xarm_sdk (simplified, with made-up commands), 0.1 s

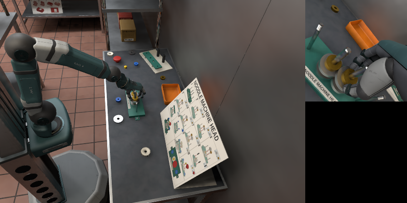R 513 -32 71, 0 0 -100, 99 -10 0, 31, tips 14 24 124, 24 71 125, 6 69 124. Base. Camera 193 -738 883, 36 58 -73, 89 -46 7
arm.set_servo_cartesian([512.8, -32.1, 71.4, 179.9, 0.0, 84.0])
arm.set_gripper_position(275)
arm.move_thumb(14.4, 23.9, 124.4)
arm.move_index(24.1, 70.8, 125.3)
arm.move_middle(5.9, 69.1, 124.4)
base.move(0.0, 0.0, 0.0)

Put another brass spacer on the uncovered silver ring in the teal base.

arm.set_servo_cartesian([512.8, -32.1, 71.8, 179.9, 0.0, 84.0])
arm.set_gripper_position(387)
arm.move_thumb(14.9, 17.3, 124.4)
arm.move_index(24.2, 75.7, 125.3)
arm.move_middle(5.9, 75.5, 125.5)
